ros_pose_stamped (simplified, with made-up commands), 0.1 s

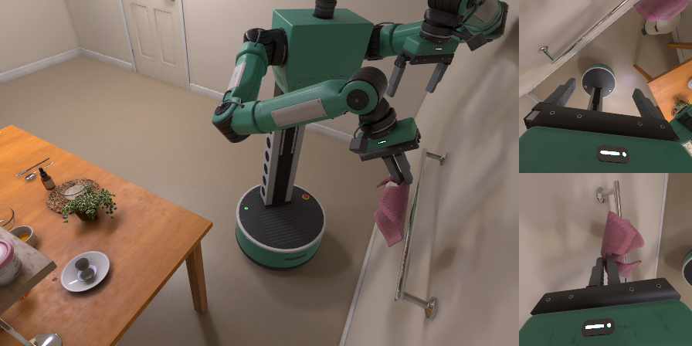R 779 -144 1317, 45 45 -77, -55 -54 -64, 7. L 580 -11 1409, 0 0 -100, 0 -100 0, 110. Camera 1118 -598 1727, -69 26 -67, 30 95 7
right_pose: {position: {x: 0.7791, y: -0.1445, z: 1.3171}, orientation: {x: -0.869, y: 0.362, z: -0.127, w: 0.314}}
right_gripper: {position: 0.0075}
left_pose: {position: {x: 0.5799, y: -0.0109, z: 1.4085}, orientation: {x: -1.000, y: -0.001, z: 0.001, w: 0.001}}
left_gripper: {position: 0.1100}

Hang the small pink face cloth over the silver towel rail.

right_pose: {position: {x: 0.8076, y: -0.1103, z: 1.3198}, orientation: {x: -0.867, y: 0.360, z: -0.131, w: 0.318}}
right_gripper: {position: 0.0068}
left_pose: {position: {x: 0.5797, y: -0.0107, z: 1.4086}, orientation: {x: -1.000, y: -0.001, z: 0.000, w: 0.000}}
